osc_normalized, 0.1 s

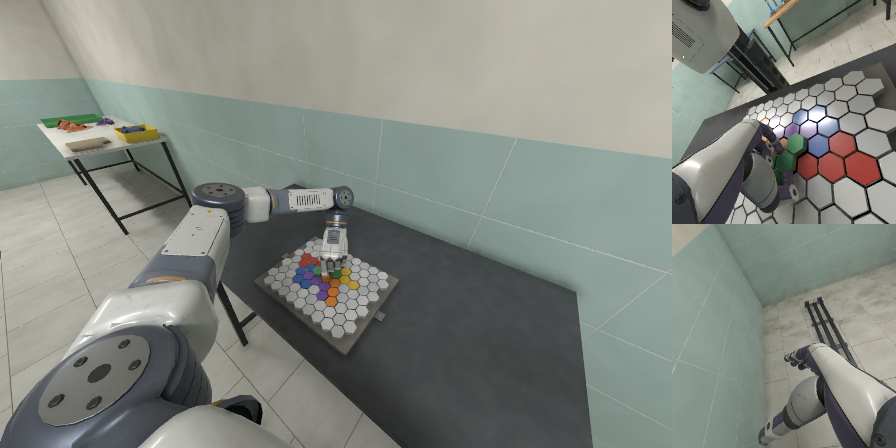R 369 -506 289, 77 -7 -64, -35 -87 -33, 96, tips 15 -12 123, 21 106 124, 4 106 125, -13 107 122, -28 104 102. L 492 362 27, 0 0 -100, 87 49 0, 15, tips 17 -26 107, 18 -66 108, 7 -45 63, -10 -43 56, -22 -42 51. Base. Head 37 35. Camera 120 53 545, 65 49 -58, 60 -80 0

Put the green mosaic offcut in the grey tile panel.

[0.000, 0.000, 0.000, 0.000, 0.000, 0.000, -1.00, 0.000, 0.000, 0.000, 0.000, 0.000, 0.000, 0.000, 0.000, 0.000, 0.000, 0.000, 0.000, 0.000, 0.000, 0.000, -0.001, 0.001, -0.011, 0.000, 0.000, 0.000, 1.00, 0.000, 0.000, 0.000, 0.000, 0.000, 0.000, 0.000, 0.000, 0.000, 0.000, 0.000, 0.000, 0.000, 0.000, 0.000, 0.000, 0.000, 0.000, 0.000, 0.000]
